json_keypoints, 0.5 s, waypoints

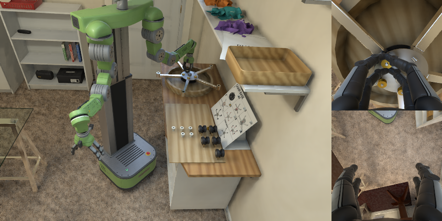R 325 -511 975, 0 0 -100, 86 52 0, 126, tips 18 -74 147, 18 74 147, -18 74 147, -18 -74 147. L 53 691 875, 0 0 -100, 94 33 0, 0, tips 19 0 145, 18 -8 147, -18 -1 144, -18 7 147. Base. Camera 1109 -856 1978, -48 59 -65, 73 68 7
{"right": {"points": [325.1, -510.6, 1095.5, 262.5, -548.5, 975.6, 387.5, -472.9, 975.4], "thumb": [18.4, -73.8, 146.7], "index": [18.4, 73.7, 146.7], "middle": [-18.4, 73.7, 146.7], "ring": [-18.4, -73.7, 146.7]}, "left": {"points": [53.4, 690.9, 994.5, 62.7, 693.9, 874.5, 43.8, 687.4, 874.5], "thumb": [19.0, 0.3, 144.7], "index": [18.4, -7.6, 147.3], "middle": [-18.4, -1.1, 144.4], "ring": [-18.4, 7.5, 147.5]}, "base": [0.0, 0.0, 0.000]}

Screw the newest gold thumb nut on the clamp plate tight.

{"right": {"points": [326.1, -511.1, 1095.3, 263.3, -548.9, 975.5, 387.7, -472.4, 975.1]}, "left": {"points": [53.9, 690.1, 993.6, 62.6, 686.4, 873.6, 44.0, 693.8, 873.7], "thumb": [18.5, -11.4, 138.4], "index": [18.4, 19.5, 131.8], "middle": [-18.4, 17.8, 133.5], "ring": [-18.4, -19.6, 132.0]}, "base": [-0.2, 0.2, 0.000]}
